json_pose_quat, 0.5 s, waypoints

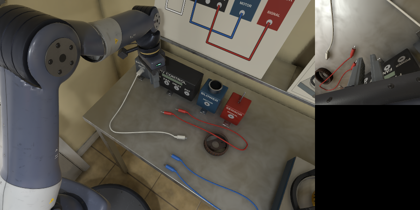R 553 -121 109, -16 -16 -97, 68 70 -23, 15. Base. Camera 126 -274 671, 51 17 -84, 31 -95 -1
{"arm": {"position": [0.553, -0.121, 0.109], "rotation": [0.046, -0.373, -0.921, 0.105], "gripper": 0.015}, "base": [0.000, 0.000, 0.000]}

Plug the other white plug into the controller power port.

{"arm": {"position": [0.469, -0.252, 0.075], "rotation": [0.147, -0.587, -0.774, 0.188]}}
